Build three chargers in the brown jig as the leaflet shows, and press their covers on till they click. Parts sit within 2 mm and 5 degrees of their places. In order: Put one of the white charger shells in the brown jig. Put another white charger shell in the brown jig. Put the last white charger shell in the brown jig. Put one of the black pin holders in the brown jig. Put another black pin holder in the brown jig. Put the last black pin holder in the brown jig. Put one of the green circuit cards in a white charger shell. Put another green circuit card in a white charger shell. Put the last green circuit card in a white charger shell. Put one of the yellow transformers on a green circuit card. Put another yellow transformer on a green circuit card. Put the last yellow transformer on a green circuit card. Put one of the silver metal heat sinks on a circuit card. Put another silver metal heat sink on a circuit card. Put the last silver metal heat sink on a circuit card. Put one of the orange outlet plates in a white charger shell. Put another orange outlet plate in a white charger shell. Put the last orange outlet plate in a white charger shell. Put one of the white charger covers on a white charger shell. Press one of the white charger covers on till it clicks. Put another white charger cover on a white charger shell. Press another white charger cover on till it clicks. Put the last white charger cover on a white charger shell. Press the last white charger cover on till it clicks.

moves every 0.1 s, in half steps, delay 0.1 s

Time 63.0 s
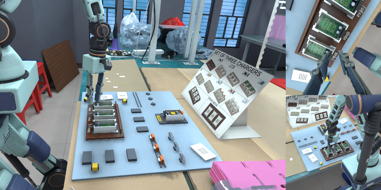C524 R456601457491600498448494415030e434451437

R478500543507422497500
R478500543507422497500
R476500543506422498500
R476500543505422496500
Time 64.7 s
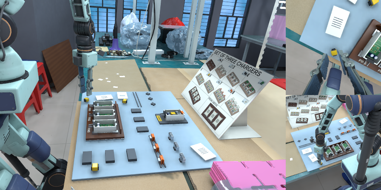C524 R442606482499600500582500442030e434456447

R502524499
R502518499
R500512500
R498506501
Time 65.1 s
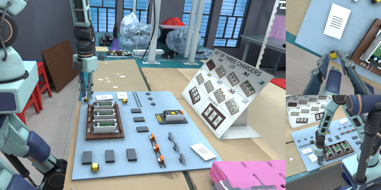C524 R443611482500600499582499442030e435459452

R500504500500500500484
hold
hold
hold
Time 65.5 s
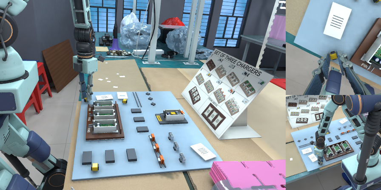C524 R442612482500600499582499442019e435459453

R500496500
R500480500500500500494
R505464496
R519450482500492500500
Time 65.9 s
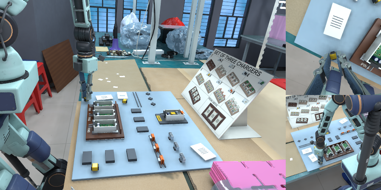C524 R443610482500600499582499442018e435458451

R535444467498480501500
R546458457498460501500
R549480454500442500500
R549494454500434500500
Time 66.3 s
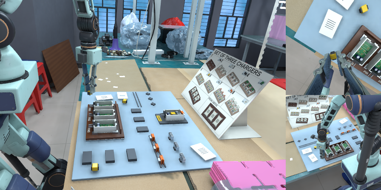C524 R449599476500600499590499456018e435452438

R547500454500432500500
R550506453500436500500
R551512455499446498500
R535524467497468499500
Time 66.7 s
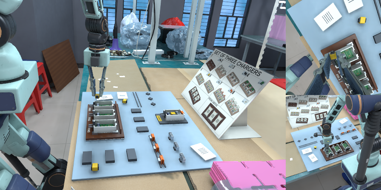C524 R460599466500600499600500504018e442453426

R517530483
R504520494499498498500
hold
R500500500500500500500
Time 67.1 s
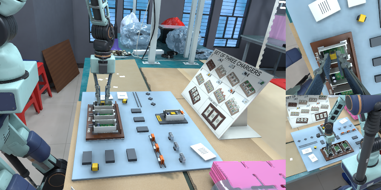C524 R465604461500600499598500518018e448456425

hold
R500500500
hold
R500500500
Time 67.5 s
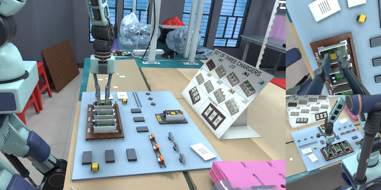C524 R465604461500600499598500519018e448456425

R502502499
R500506500
R500506500
R500506500
